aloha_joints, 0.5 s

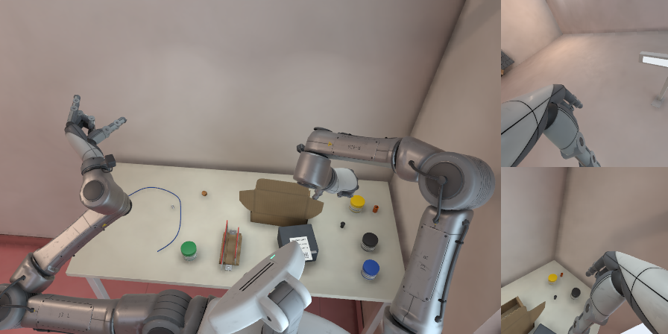R joints 142 38 -119 103 -78 78 -36, 554 -56 1147, 27 9 -96, 46 -89 5, 68, tips 9 -7 134, 16 107 136, 6 47 81, -11 44 71. L joints -26 78 50 140 3 -70 148, 433 562 1392, 100 1 10, 5 -94 -35, 73, tips 9 10 133, 16 -111 135, 7 -47 81, -11 -43 71. Torso joints 681. Base. Camera -240 -11 2061, 65 17 -74, 27 -96 2
[-0.455, 1.368, 0.877, 2.437, 0.058, -1.222, 2.580, 0.70, 0.009, 0.010, 0.133, 0.016, -0.111, 0.135, 0.007, -0.047, 0.081, -0.011, -0.043, 0.071, 2.473, 0.659, -2.081, 1.799, -1.355, 1.364, -0.631, 0.66, 0.009, -0.007, 0.134, 0.016, 0.107, 0.136, 0.006, 0.047, 0.081, -0.011, 0.044, 0.071, 0.681, 0.000, 0.000, 0.000]

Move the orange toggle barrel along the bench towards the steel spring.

[-0.456, 1.363, 0.878, 2.440, 0.056, -1.220, 2.579, 0.70, 0.009, 0.010, 0.133, 0.017, -0.113, 0.135, 0.007, -0.047, 0.081, -0.011, -0.043, 0.071, 2.196, 0.581, -2.148, 1.393, -1.363, 1.372, -1.175, 0.38, 0.013, 0.013, 0.129, 0.016, 0.086, 0.127, 0.006, 0.047, 0.081, -0.011, 0.044, 0.071, 0.683, 0.000, 0.000, 0.000]
